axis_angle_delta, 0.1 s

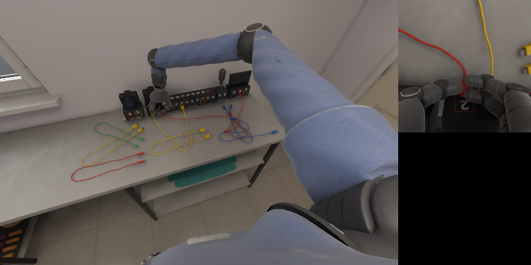R 920 -32 40, 9 14 -99, -6 99 13, 2, tips 0 -15 160, 15 9 160, -15 11 161. Base. Head -19 49. Camera 133 -30 709, 62 -21 -76, -32 -95 0

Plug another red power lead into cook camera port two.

position: 0.0 0.1 0.0; rotation: 0.14 0.99 -0.07 0.1; gripper: 0.0; thumb: 0.0 1.9 -1.2; index: 0.0 -1.2 -0.8; middle: 0.0 -1.6 -0.9
base: 0.0 0.0 0.0
